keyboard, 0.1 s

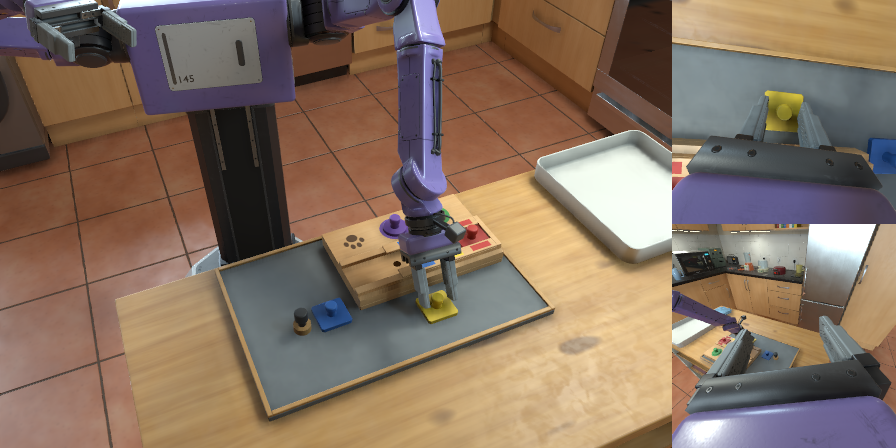R -374 421 881, 74 15 -66, -63 -18 -75, 94. L 146 856 737, 16 86 -49, -95 0 -31, 42. Camera 901, -3 67 74, 100 4 0

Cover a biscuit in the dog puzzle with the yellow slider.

L> x26
